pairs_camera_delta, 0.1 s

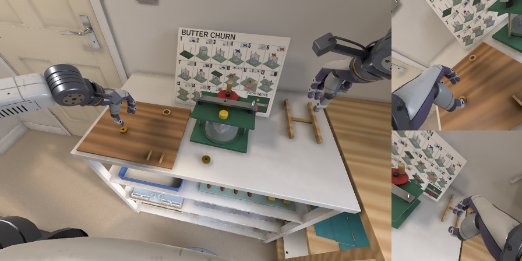R 317 -79 452, 0 64 77, 28 -74 61, 36, tips 15 22 124, 23 72 126, 6 72 125, -10 41 66, -21 39 59. L -243 -50 600, 0 64 77, -29 74 -61, 46, tips 15 -17 125, 24 -77 125, 7 -77 125, -10 -40 66, -21 -39 60. Base. Head 12 51. Camera 531, 0 -64 -77

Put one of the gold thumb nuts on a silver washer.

R: position x=+0 y=+0 z=+0 grip=+1 thumb thumb_x=+0 thumb_y=+0 thumb_z=+0 index index_x=+0 index_y=+0 index_z=+0 middle middle_x=+0 middle_y=+0 middle_z=+0 ring ring_x=+0 ring_y=+0 ring_z=+0 little little_x=+0 little_y=+0 little_z=-1 | L: position x=-31 y=+22 z=+29 rotation rx=+0.0 ry=-2.9 rz=-3.2 grip=-1 thumb thumb_x=+0 thumb_y=+0 thumb_z=+0 index index_x=+0 index_y=+0 index_z=+0 middle middle_x=+0 middle_y=+0 middle_z=+0 ring ring_x=+0 ring_y=+0 ring_z=+0 little little_x=+0 little_y=+0 little_z=+0 | base forward=+0 left=+0 turn_left=+0.0
